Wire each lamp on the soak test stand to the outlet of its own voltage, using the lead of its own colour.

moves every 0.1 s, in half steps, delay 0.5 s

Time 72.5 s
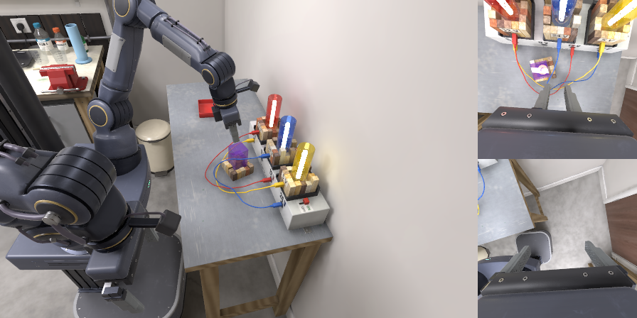C544 R464618300514599501503500400110e378558308 L501636415521598505524500403028e428558457

hold
hold
hold
hold
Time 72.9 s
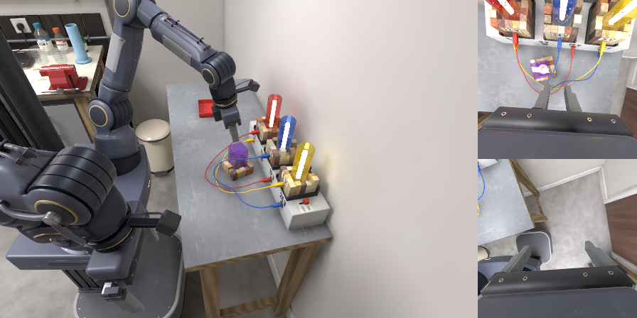C544 R464618300514599501503500400110e378558308 L501636415520598505524500403028e428558457

hold
hold
hold
hold
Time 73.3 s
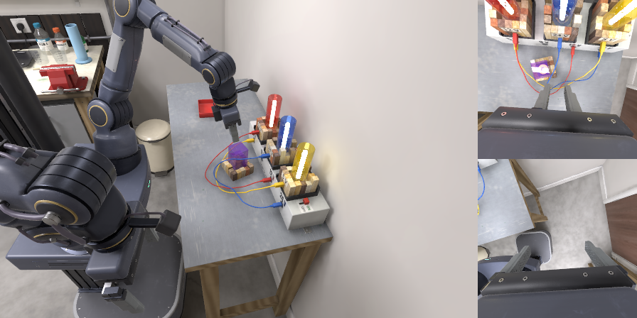C544 R464618300514599501503500400110e378558308 L501636415520598505524500403028e428558457

hold
hold
hold
hold
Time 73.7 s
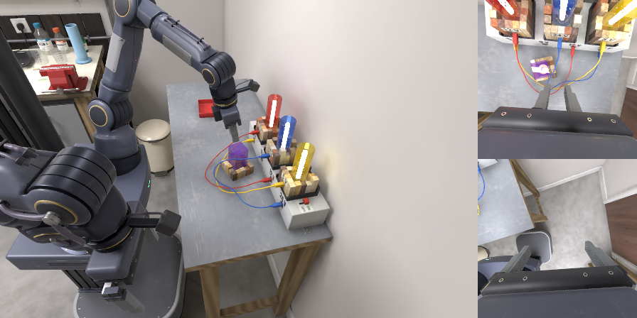C544 R464618300514599501503500400110e378558308 L501636415520598505524500403028e428558457

done
